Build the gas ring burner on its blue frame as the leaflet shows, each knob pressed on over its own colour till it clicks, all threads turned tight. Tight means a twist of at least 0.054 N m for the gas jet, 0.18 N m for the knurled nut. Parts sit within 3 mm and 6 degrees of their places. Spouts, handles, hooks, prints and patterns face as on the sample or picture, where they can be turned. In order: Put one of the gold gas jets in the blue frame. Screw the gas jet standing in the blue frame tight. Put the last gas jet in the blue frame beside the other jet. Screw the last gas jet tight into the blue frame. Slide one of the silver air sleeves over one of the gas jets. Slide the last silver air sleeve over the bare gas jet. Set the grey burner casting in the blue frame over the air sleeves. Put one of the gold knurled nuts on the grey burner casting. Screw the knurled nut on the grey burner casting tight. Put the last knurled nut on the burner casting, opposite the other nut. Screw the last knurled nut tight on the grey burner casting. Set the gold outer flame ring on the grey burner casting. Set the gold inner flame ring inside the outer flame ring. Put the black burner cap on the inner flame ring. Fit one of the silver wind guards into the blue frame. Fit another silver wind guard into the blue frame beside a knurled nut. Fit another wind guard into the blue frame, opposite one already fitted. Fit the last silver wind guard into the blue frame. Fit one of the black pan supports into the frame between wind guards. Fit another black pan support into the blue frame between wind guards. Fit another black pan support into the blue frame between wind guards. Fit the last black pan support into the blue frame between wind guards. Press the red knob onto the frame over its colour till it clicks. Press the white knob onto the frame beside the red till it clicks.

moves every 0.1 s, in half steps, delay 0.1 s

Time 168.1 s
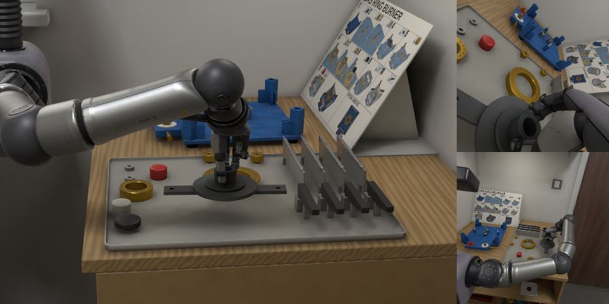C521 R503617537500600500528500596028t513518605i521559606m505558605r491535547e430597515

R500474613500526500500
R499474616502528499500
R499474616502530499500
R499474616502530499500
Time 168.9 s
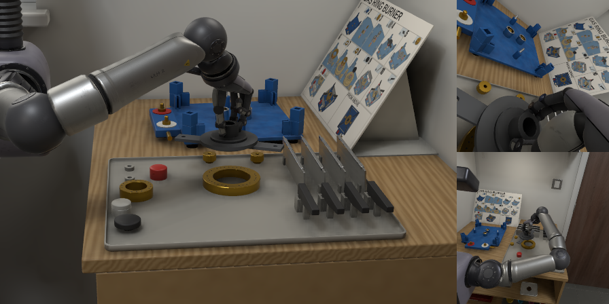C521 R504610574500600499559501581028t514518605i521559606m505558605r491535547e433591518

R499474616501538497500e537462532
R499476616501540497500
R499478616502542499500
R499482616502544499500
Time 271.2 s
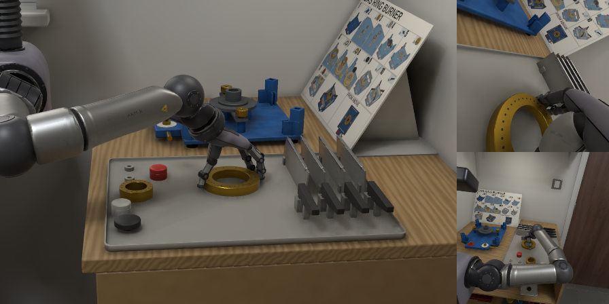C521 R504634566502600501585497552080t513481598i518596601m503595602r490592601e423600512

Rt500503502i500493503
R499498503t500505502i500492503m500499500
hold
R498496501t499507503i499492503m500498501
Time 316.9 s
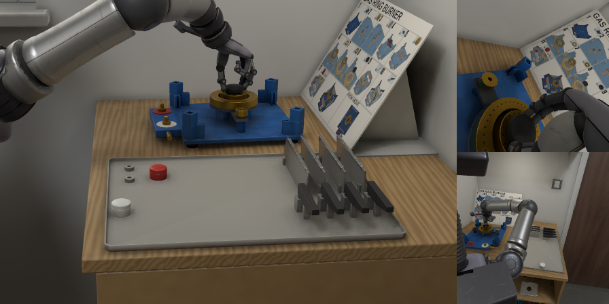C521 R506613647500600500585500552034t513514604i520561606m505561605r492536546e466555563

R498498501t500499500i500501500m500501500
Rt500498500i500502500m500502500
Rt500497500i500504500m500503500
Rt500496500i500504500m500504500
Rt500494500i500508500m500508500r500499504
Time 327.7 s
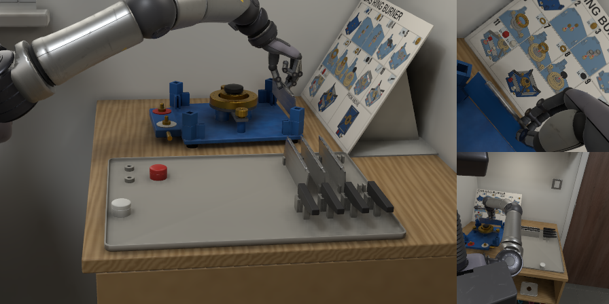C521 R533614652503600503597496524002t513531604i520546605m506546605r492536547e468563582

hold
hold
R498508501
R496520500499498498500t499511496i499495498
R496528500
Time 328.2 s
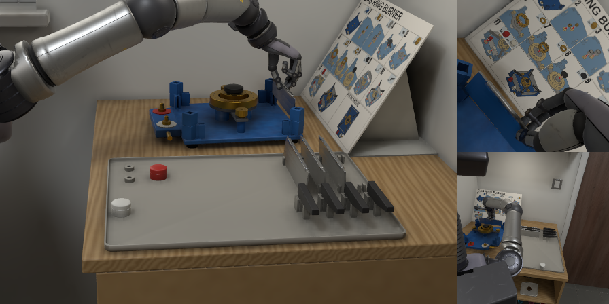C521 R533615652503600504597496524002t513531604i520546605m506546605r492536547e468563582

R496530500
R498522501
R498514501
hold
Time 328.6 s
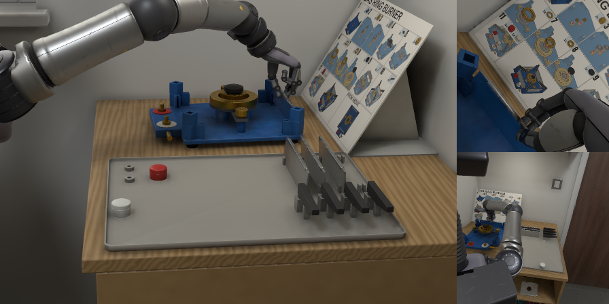C521 R533620652504600503597496525002t513531604i519546605m506546605r492536547e468564582

R497500499
hold
hold
hold
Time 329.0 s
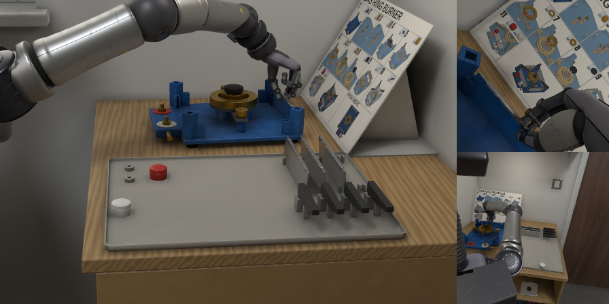C521 R533620652504600503597496525004t513530604i520547605m506546606r492536547e468564582

Rt500508498i500496499m499495498
R497496499t500503499i500499499m500498499
Rt500499500i500501500m500501500
Rt500498500i499502500m500502500
Rt500497500i500503500m500503500
Rt500496500i500504500m500504500
Ri500504500m500506500r500499504
R496498502i500503500r500498505
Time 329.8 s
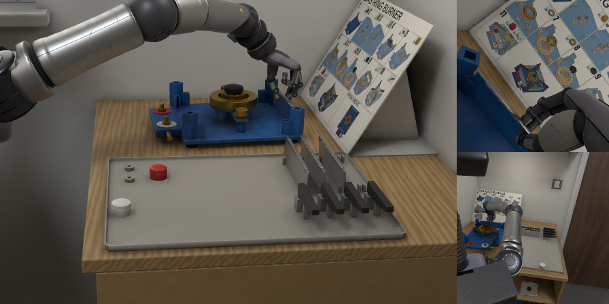C521 R533620652504600503597496525013t513526604i520551605m506551605r492535548e468564582

Rr500498506
R496488502t500498500i500503500m500503500r500499505
R496472502
R499452494
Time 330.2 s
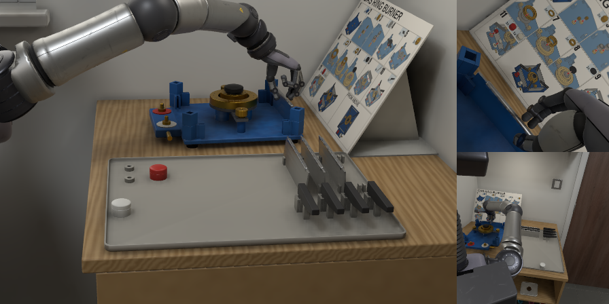C521 R533619652504600503597496525018t513524604i520555605m506555605r492534555e468564582

R502436480
R509440455500502500500
R516458426498504501500e505484439
R523482401
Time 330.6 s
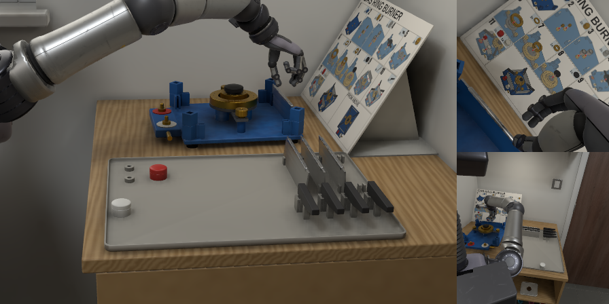C521 R534610648504600503597496524019t513524604i520555605m506556606r492534555e467561579

R528498382499504503500
R528504373499506503500
R529506368497506503500
R530508370496506502500e500514407
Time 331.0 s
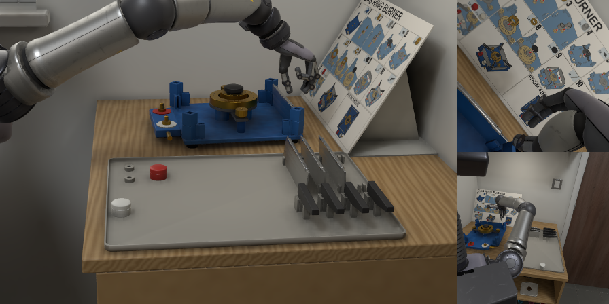C521 R540610625502600502598497521019t513524604i520555605m506556606r492534555e468560561

R531508369497506503500
R531508369499506503500
R531508367499506503500
R530508372498506501500
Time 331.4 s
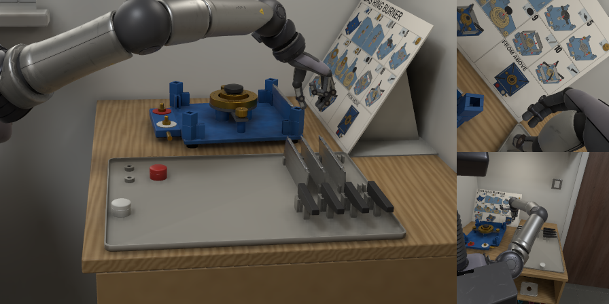C521 R545611606501600501598499518019t513524604i520555605m506556606r492534555e468562549

R528508377496506502500
R526510391e492530445
R520512413498504501500e495528457
R513510443
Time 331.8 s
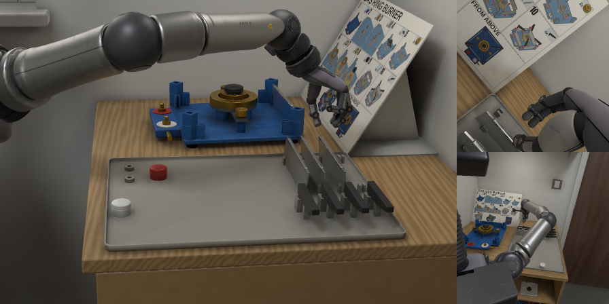C521 R549613586500600500599500515019t513524604i520555605m506556606r492534555e466566538

R505506472
hold
hold
hold
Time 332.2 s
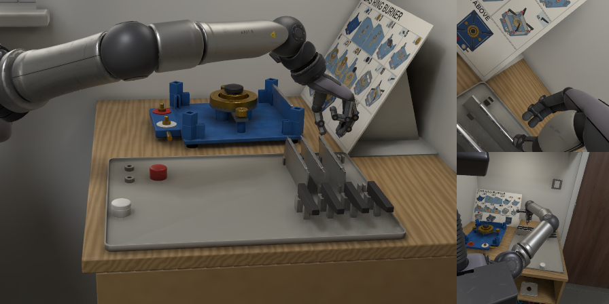C521 R551614580500600500599500515019t513524604i520555605m506556606r492534555e465569534

R498510501500502500500m500499500
R499522503
R499536503
R499544503500502500500
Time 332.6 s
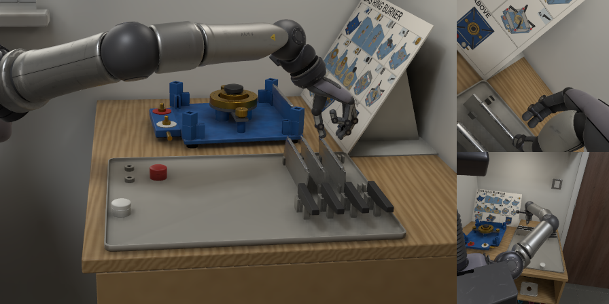C521 R551617580500600500599500514019t513524604i520555605m506555605r492534555e465569534

R498540501
R498530501
R498516501
hold
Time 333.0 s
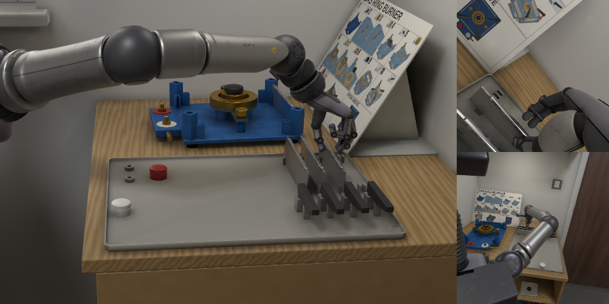C521 R551624580500600500599500513019t513524604i520555605m506555605r492534555e466571534

hold
hold
R498500501t500504500i500496500m500495500
Rt500505500
Rt500505500i500495500m500494500
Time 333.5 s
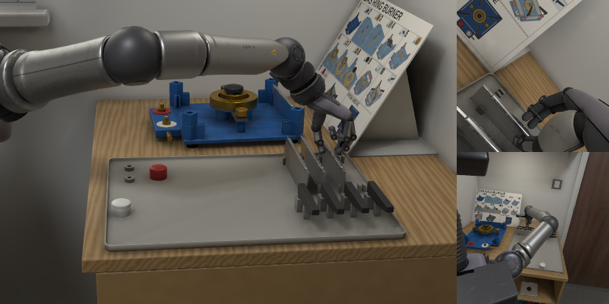C521 R551624580500600500599500513015t513525605i520553605m506552606r492534555e466571534

Rt500505500i500495500m500494500
Rt500504500i500495500m500494500
Rt500504500i500495500m500494500
Rt499500500i500495500m500499499
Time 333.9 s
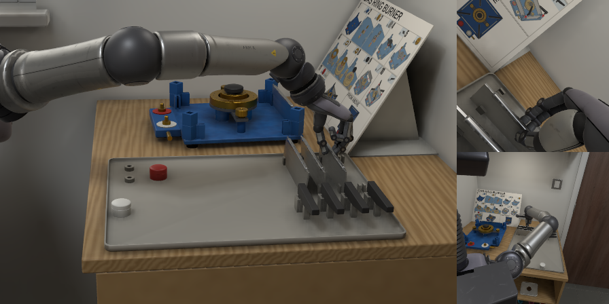C521 R551624580500600500599500513005t513530605i520548605m506547606r492534555e466571534

Ri500495500
R498500501t500507498i500498499m499495498
Rt501513496i499497498m499493498r500501498
Rt502516494i499496497m499492497r500500497
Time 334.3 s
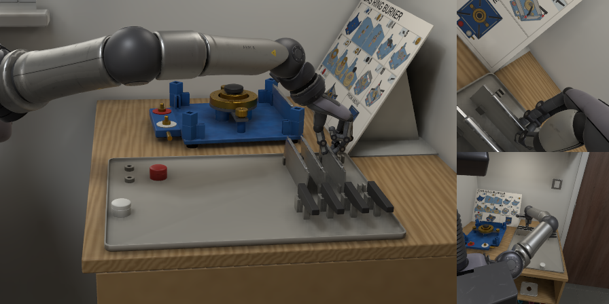C521 R551624580500600500599500513003t513529605i520545606m505545606r492534554e466571534

hold
R498490501t501514495r500500498
R498474501i498495498r500500498
R496452502r500500498
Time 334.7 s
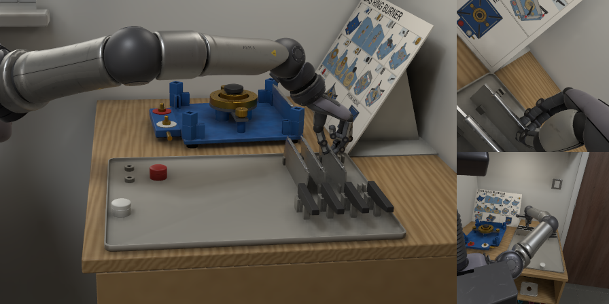C521 R551624580500600500599500513002t513530604i520546605m505545606r492534552e466571534

R495428504500498500500
R487418516500492500500m500491495r500501498
R478422535498484501500e494482507
R461438562498470501500
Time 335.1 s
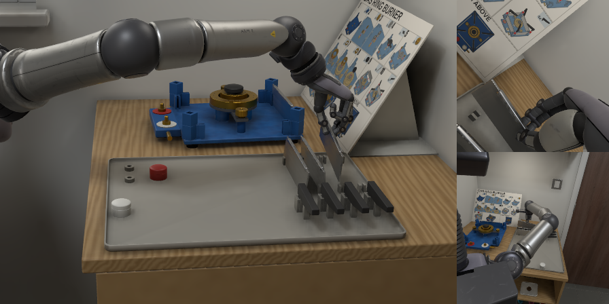C521 R550611583500600500599500517002t513530604i519546605m507545606r492535549e465567535

R447454585500458500500m498492496r500501498
R437462603500448500500
R431464614500444500500
R428464617500440500500
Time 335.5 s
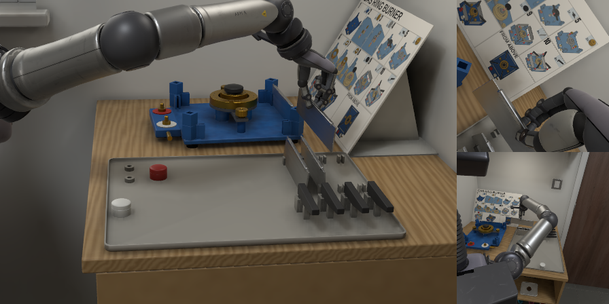C521 R541604598500600499591500542002t513530604i519546605m506545606r492536547e465564537

R425466621500440500500e508488534
R426466618500440500500e511490541
R426468618500440500500e512492549
R427470620501440502500
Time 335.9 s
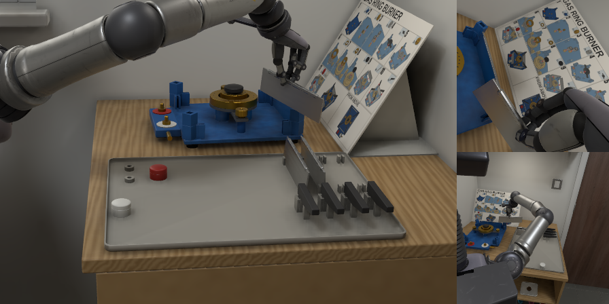C521 R529599618500600499571501571002t513530604i519546605m506545606r492536547e466562544

R425478621501440502500
R426486623503440501500
R425492621502438499500
R426496623502438499500
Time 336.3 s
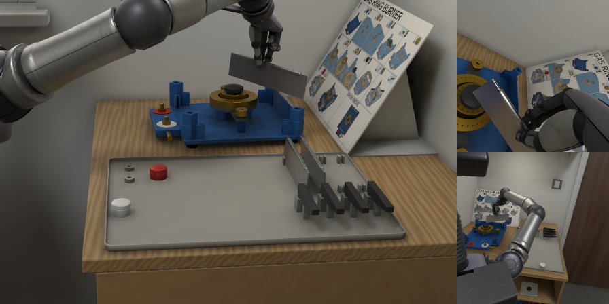C521 R519596636500600499546501589002t513530604i519546605m506545606r492536547e468561552

R423498622500438500500
R425502621500440500500e508520601
R425506619500440500500
R432512611502444499500
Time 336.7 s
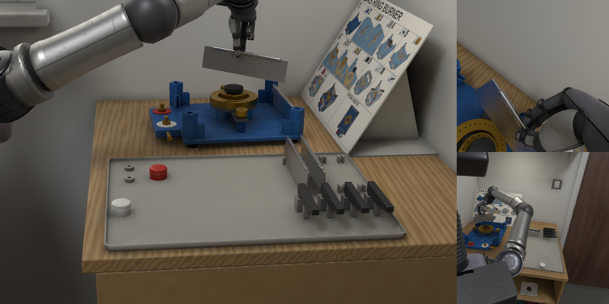C521 R505597659500600499507501600002t513530604i519546605m506545606r492536547e470563572

R439520598502452499500
R453528574502464499500t501513496m499491495r500501500
R468536546500476500500
R483534522
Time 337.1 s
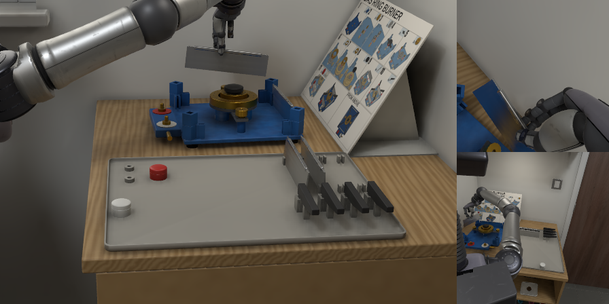C521 R497601673500600499483501599002t513530605i519546605m506545606r492536547e468567586

R492520508
hold
hold
hold
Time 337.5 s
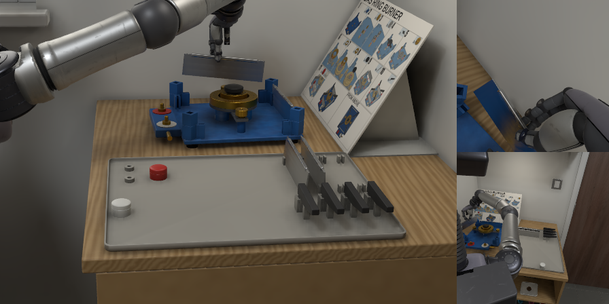C521 R496604674500600499481501598002t513530605i519546605m506545606r492537547e468569587

R496502500504488490500
R496510500507480480500
R495520498507480480500
R495530498
R496534500
